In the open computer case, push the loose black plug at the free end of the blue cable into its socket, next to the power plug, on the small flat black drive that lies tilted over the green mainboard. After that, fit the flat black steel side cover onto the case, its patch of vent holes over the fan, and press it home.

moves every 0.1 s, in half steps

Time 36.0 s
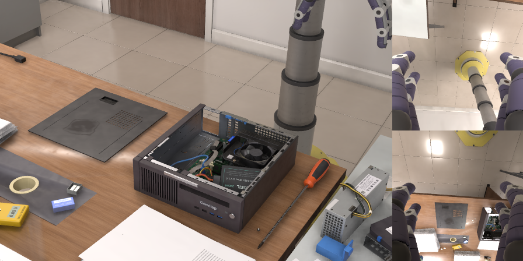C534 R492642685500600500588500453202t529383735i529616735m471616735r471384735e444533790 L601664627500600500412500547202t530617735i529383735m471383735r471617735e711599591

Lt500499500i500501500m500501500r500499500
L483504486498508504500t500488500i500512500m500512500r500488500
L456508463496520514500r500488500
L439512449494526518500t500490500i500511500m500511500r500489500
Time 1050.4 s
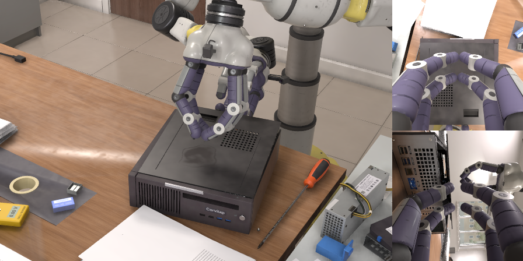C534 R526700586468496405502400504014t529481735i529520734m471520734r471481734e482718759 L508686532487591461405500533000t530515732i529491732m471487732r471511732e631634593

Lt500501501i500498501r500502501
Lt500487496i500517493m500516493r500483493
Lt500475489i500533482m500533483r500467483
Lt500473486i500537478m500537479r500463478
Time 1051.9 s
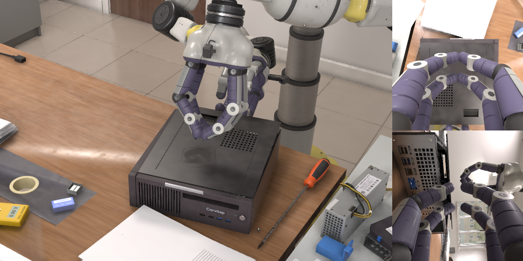C534 R526700586468496405502400504014t529480735i529520734m471520734r471481734e482718759 L508686532487591461405500533000t530512731i529493731m471489731r471509731e631634593

Lt500488494i500519490m500520490r500480490
Rt501503498 Lt500494497i500511495m500512495r500489495
Lt500500499i500503498m500503498r500497498
Lt500505502i500494503m500495502r500505502
R501498502t500503499
Lt500503501i500496502
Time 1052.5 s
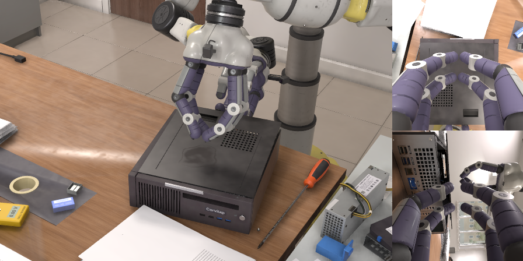C534 R526700586468496405502400504015t530480734i529520734m471520734r471481734e482718759 L508686532487591461405500533004t530517733i529488734m471485733r471513733e631634593

Lt500488495i500516492m500516493r500484493
Rt500504499 Lt500476489i500533482m500533483r500467483
Lt500474487i500536478m500537479r500463479
Lt500482491i500527485m500528485r500472485
Lt500488494i500520490m500520490r500480490
Lt500494497i500511495m500512495r500489495
Lt500500499i500503498m500503498r500497498
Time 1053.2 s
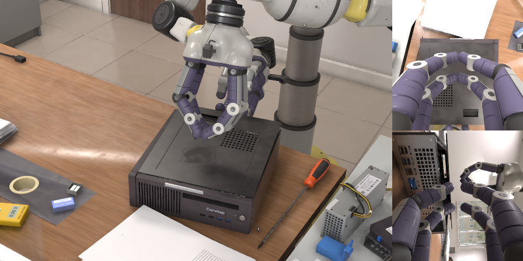C534 R526700586468496405502400504014t530480735i529520734m471520734r471481734e482718759 L508686532487591461405500533000t530512731i529493731m471489731r471509731e631634593

Rt500504498 Lt500505502i500495503m500495502r500505502
hold
Lt500502501i500498501m500499501r500501501
Rt499504499 Lt500488495i500517491m500518492r500482492
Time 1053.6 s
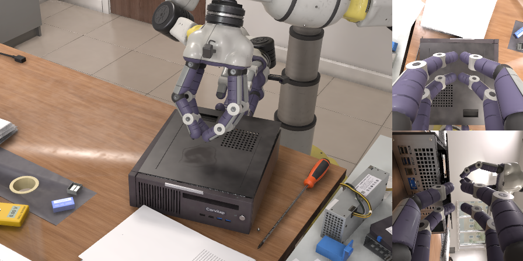C534 R526700586468496405502400504014t530480734i529520734m471520734r471481734e482718759 L508686532487591461405500533003t530517733i529489734m471485733r471513733e631634593

Lt500476488i500534481m500534482r500466482
Lt500475487i500535479m500536479r500464479
Rt500504499 Lt500482491i500526485m500527485r500473485
Lt500488494i500518490m500519490r500481490
Lt500494497i500510495m500511495r500490495
Lt500500499i500501500m500502499r500498499
Lt500505502i500494503m500495502r500505502
